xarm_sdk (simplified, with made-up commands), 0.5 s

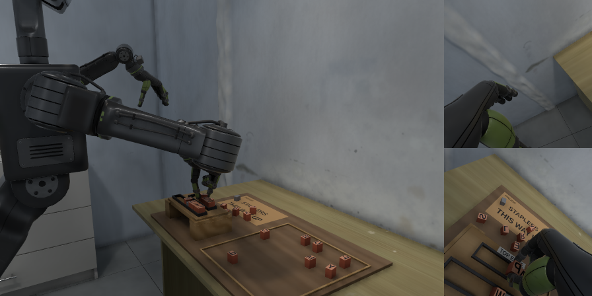R 443 -36 100, -10 3 -99, 99 3 -10, 8, tips 15 32 124, 15 64 125, 7 45 63, -10 42 56, -22 41 51. L 462 420 354, -1 0 -100, -100 -9 1, 96, tips 15 12 123, 21 -106 124, 4 -106 125, -13 -107 122, -28 -104 102. Base. Camera -33 -952 462, 50 84 -20, 86 -52 -1
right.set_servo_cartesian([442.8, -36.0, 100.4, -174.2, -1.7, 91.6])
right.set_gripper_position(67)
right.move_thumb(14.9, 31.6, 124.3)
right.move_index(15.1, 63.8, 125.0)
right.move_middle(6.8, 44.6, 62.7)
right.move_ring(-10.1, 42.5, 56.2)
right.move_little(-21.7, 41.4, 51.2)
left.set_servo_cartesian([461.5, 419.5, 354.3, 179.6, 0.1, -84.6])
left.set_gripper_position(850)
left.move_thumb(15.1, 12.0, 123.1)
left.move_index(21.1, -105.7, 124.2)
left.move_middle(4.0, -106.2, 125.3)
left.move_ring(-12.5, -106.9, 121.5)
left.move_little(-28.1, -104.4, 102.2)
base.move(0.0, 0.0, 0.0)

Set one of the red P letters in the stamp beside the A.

right.set_servo_cartesian([439.2, -39.3, 93.4, -183.3, -1.5, 91.8])
right.set_gripper_position(0)
right.move_thumb(15.3, 41.0, 121.2)
right.move_index(16.7, 55.3, 122.2)
right.move_middle(6.8, 44.7, 62.7)
right.move_ring(-10.5, 42.0, 56.7)
right.move_little(-21.0, 40.6, 51.8)
left.set_servo_cartesian([461.6, 419.3, 354.4, 179.6, 0.1, -84.6])
